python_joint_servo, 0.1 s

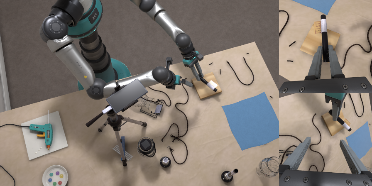R joints 58 25 -64 79 -119 66 -60, 535 -15 156, 31 37 -87, 89 20 41, 80. L joints 37 17 -37 70 -152 57 15, 588 99 80, 57 -19 -80, -24 -97 6, 16. Torso joints 292. Camera 715 -616 1582, -22 31 -93, 87 49 -5
right.servo_j([1.010, 0.428, -1.110, 1.378, -2.075, 1.145, -1.054])
right.gripper.move(0.080)
left.servo_j([0.648, 0.296, -0.650, 1.218, -2.656, 0.989, 0.264])
left.gripper.move(0.016)
torso.move(0.292)

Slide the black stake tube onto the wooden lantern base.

left.servo_j([0.648, 0.260, -0.641, 1.176, -2.759, 0.978, 0.375])
left.gripper.move(0.009)
